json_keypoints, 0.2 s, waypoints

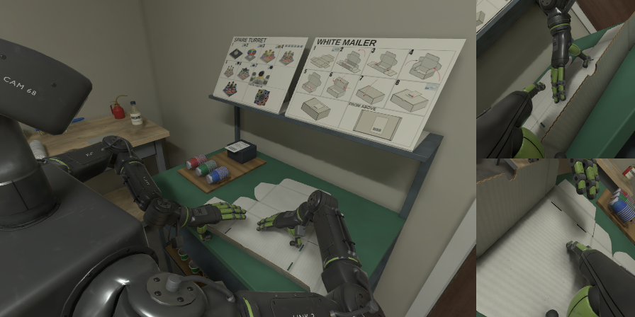R 532 -176 876, 2 -6 -100, 4 100 -6, 96, tips 15 19 106, 26 140 100, 1 153 101, -17 145 98, -37 122 87. L 409 -1 922, 34 -12 -93, -79 50 -35, 96, tips 16 -17 107, 26 -140 100, 4 -150 106, -17 -142 101, -38 -121 87. Base. Camera -3 -370 1501, 72 50 -48, 57 -82 -1
{"right": {"points": [529.8, -168.8, 996.0, 529.7, -234.0, 879.7, 534.4, -118.3, 872.7], "thumb": [15.4, 18.9, 105.7], "index": [25.6, 140.4, 100.4], "middle": [0.8, 153.4, 101.4], "ring": [-17.4, 145.2, 97.7], "little": [-37.4, 122.0, 86.6]}, "left": {"points": [369.2, 13.8, 1034.2, 363.6, 28.2, 901.9, 455.4, -30.0, 942.5], "thumb": [16.1, -17.3, 106.6], "index": [26.4, -140.3, 100.4], "middle": [4.3, -150.0, 105.6], "ring": [-16.8, -141.5, 100.7], "little": [-37.5, -121.4, 87.0]}, "base": [0.0, 0.0, 0.000]}

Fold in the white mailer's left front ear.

{"right": {"points": [527.3, -167.4, 976.7, 524.9, -236.4, 862.8, 528.1, -121.1, 851.8], "thumb": [16.2, 18.0, 106.5], "index": [26.3, 139.0, 101.8], "middle": [4.1, 143.8, 111.2], "ring": [-17.5, 146.5, 95.8], "little": [-37.3, 122.1, 86.6]}, "left": {"points": [354.2, 48.7, 1019.1, 368.0, 63.9, 887.6, 436.9, -14.4, 936.2], "thumb": [16.1, -17.6, 106.6], "ring": [-16.7, -141.2, 101.5]}, "base": [0.4, -1.1, 0.000]}
